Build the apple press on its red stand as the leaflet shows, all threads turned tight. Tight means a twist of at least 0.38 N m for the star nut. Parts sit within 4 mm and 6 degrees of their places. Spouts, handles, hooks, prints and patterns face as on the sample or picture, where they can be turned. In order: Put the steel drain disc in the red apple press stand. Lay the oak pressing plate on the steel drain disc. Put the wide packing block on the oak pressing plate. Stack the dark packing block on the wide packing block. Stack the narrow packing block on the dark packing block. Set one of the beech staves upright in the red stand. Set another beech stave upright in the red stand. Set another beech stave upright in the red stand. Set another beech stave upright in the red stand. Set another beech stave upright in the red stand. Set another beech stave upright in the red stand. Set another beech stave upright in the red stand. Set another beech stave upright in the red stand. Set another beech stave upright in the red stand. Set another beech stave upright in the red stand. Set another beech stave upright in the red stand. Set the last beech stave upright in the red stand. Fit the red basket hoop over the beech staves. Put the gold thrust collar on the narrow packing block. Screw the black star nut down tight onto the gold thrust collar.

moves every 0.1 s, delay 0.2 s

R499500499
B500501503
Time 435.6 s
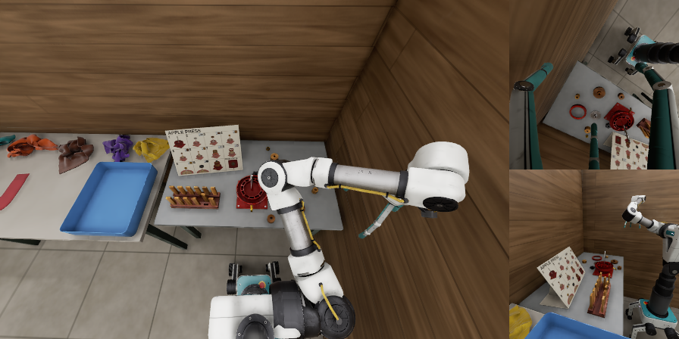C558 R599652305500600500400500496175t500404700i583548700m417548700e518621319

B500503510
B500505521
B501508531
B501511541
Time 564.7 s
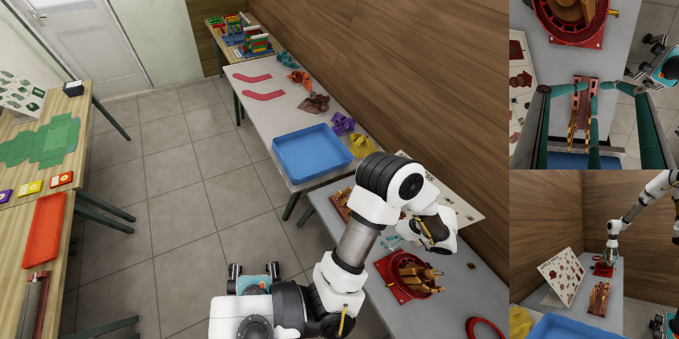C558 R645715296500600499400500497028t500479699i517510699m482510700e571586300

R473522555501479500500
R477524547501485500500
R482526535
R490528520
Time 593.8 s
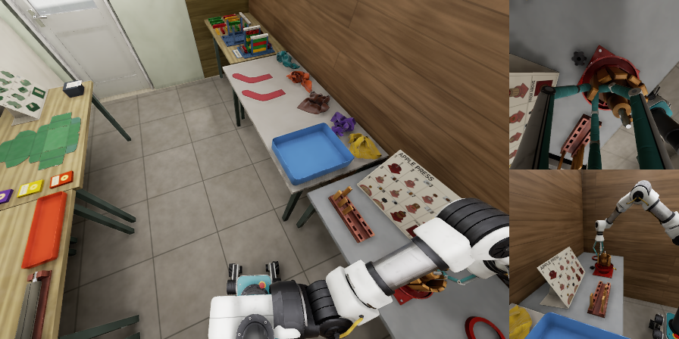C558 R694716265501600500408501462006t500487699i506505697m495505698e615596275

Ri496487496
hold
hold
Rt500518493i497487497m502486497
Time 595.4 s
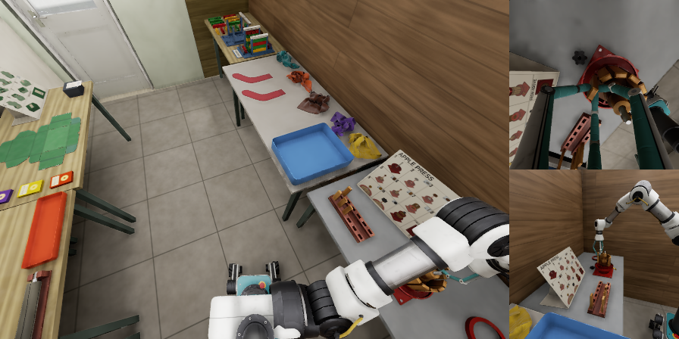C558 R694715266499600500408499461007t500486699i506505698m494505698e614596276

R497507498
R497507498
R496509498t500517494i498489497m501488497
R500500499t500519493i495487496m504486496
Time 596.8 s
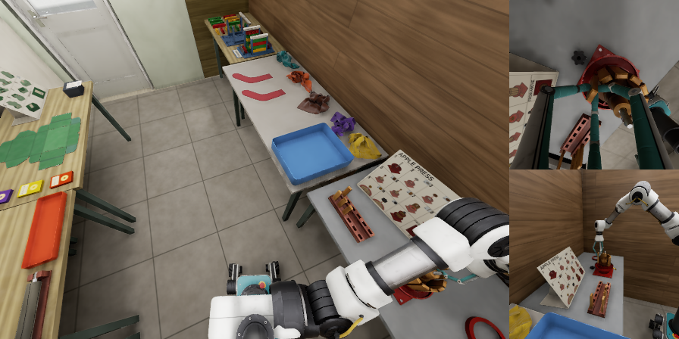C558 R694716266499600500408499461007t500486699i506505697m494505698e614596276

R498493499
R499493499
hold
R501499499
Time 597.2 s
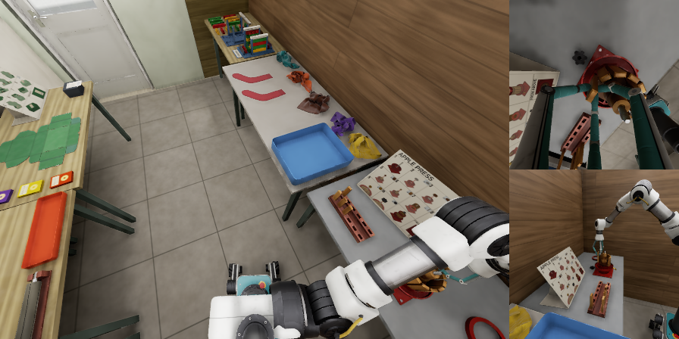C558 R694713266500600500408500461007t500486699i506505697m494505698e613595276

R501503499
R500505499
R499507499
R499507499
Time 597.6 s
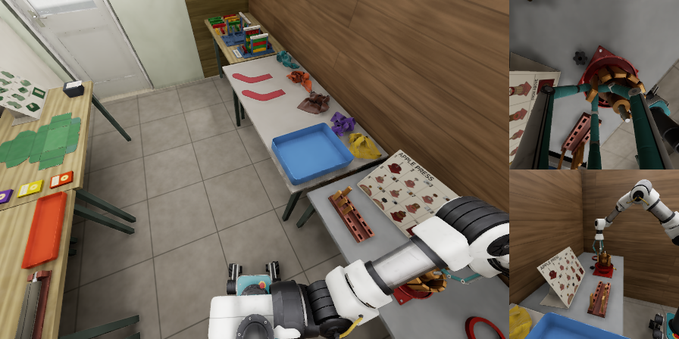C558 R695713266500600500408500461007t500486699i506505697m494505698e613595276

R498508499
R498508498
R498508498
R498507498
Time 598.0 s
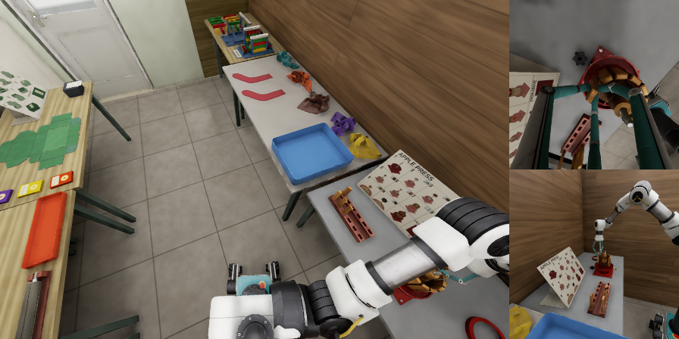C558 R695716266500600500408500461007t500486699i506505697m494505698e614596276

R498507498
R498507498
R498508499t500516495i499490498m501489498
R499500499t500518494i497488497m503488497
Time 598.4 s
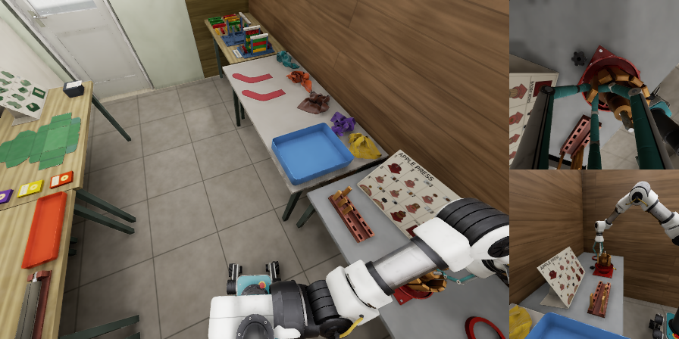C558 R695718266500600500408500461007t500486699i506505697m494505697e615596276

Rm503487497
Ri497487497
hold
hold
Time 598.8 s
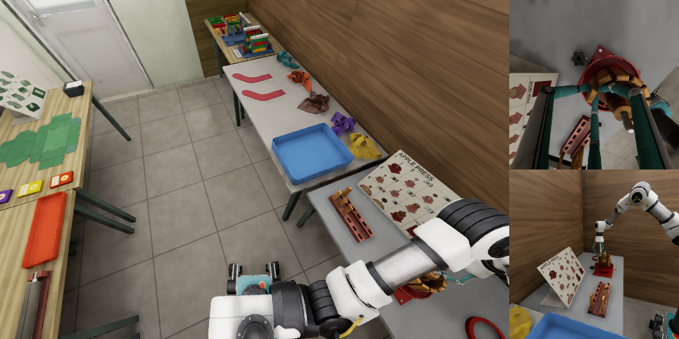C558 R694718265500600500408500461007t500486699i506505697m494505697e615597276

hold
R498501499t500515495i500491499m500490499
R498503499
R498505499501501500500
R498507498t500516495
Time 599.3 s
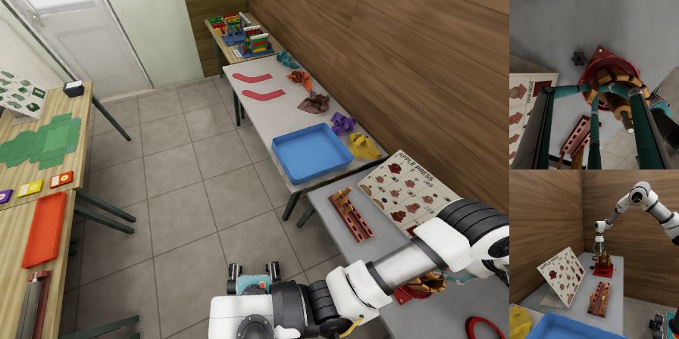C558 R694718265500600500408500461007t500486699i506505697m494505698e615596276

R498508498t500517494i498489497m502488497
Rt500518493i496488496m504487496
R499500499t500520492i494486495m505485495
Rt500520493i495486496
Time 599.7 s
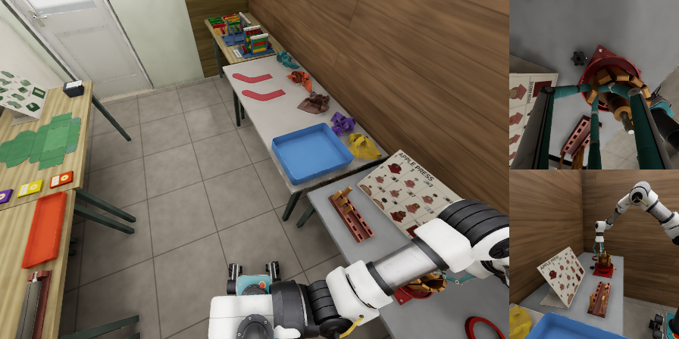C558 R695719266500600501408501462006t500486699i506505697m494505698e616597275

Rm504485496
Ri496486496
hold
hold
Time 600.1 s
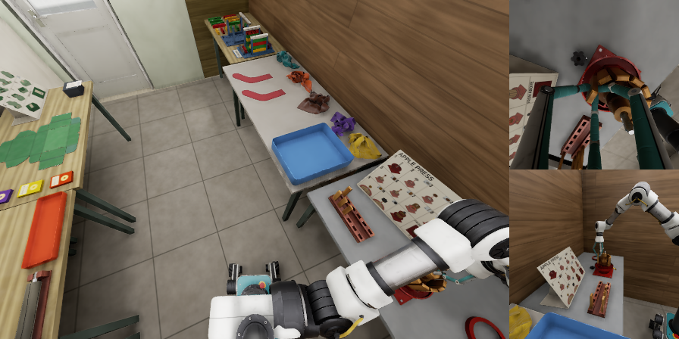C558 R694718265500600500407500462006t500486699i506504697m495505698e616597275

R498499499t500515495i500491498m500490498
R498497499
R498494499
R499493499499499500500
R499492499
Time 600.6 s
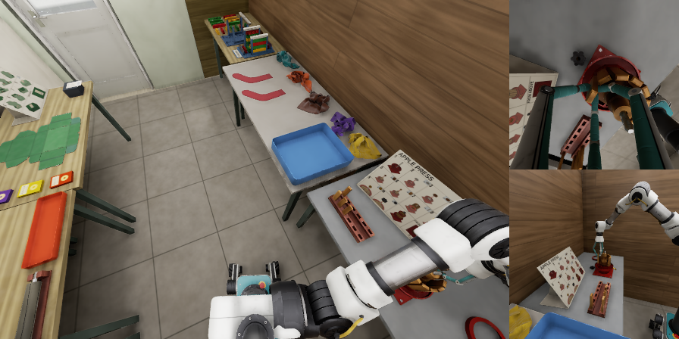C558 R694717265500600500407500462007t500486699i507505697m494505698e615596275

R499493499
R499493499
R498493499
R499493499
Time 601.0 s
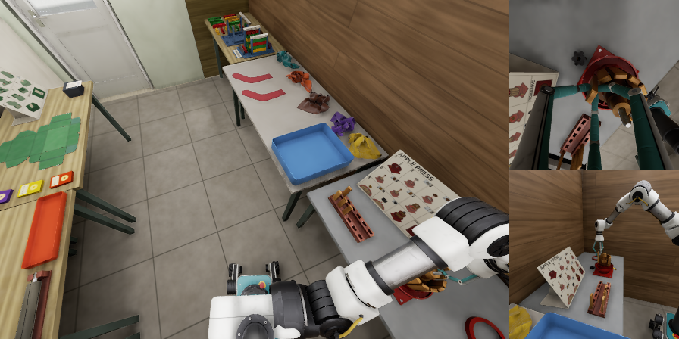C558 R694715265500600499408500461007t500486699i507505697m494505698e614595276

R500496497
R500499496
R500504496
R499506498
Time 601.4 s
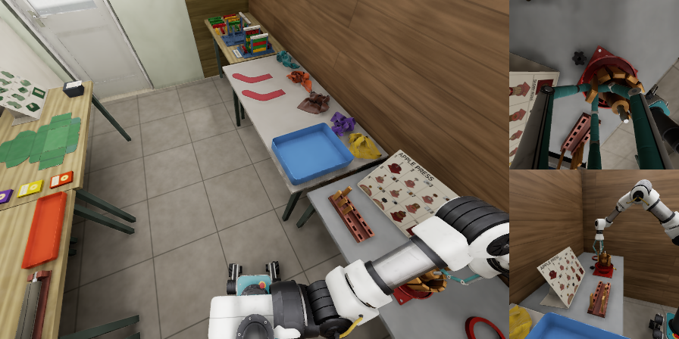C558 R694713265500600499408500461007t500486699i507505697m494505698e614595276

R499507499
R499507499
R499507498
R499508498
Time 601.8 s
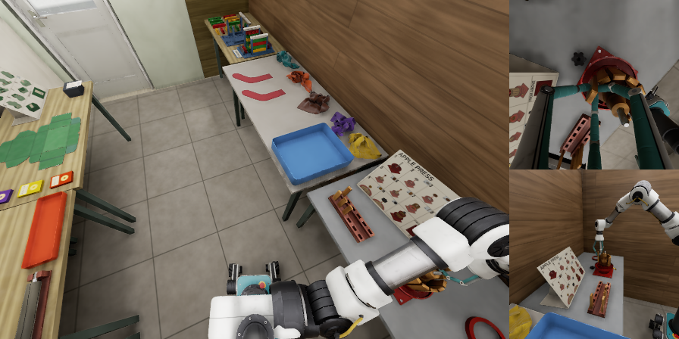C558 R694715265500600499408500461007t500486699i507505697m494505698e614596276

R499508499
R499507499
R500507499
R500507499
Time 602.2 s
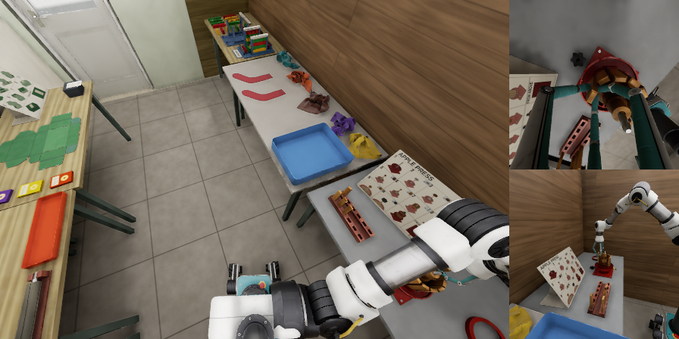C558 R694718264500600499408499461007t500486699i507505697m494505698e615597276

R500508499t500516495i499490498m501489498
R500509499t500518494i497489498m503488497
R500500499t500519493i496487497m505486496
Rm504486496
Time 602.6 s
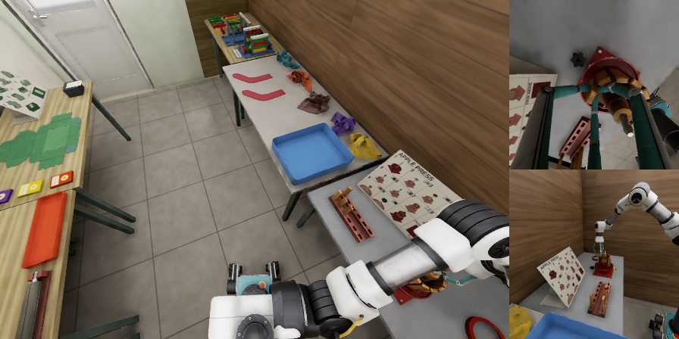C558 R695720265500600499408500461007t500486699i506505697m494505698e617598275

R499496498t500517495i488491494m514490493
hold
hold
hold
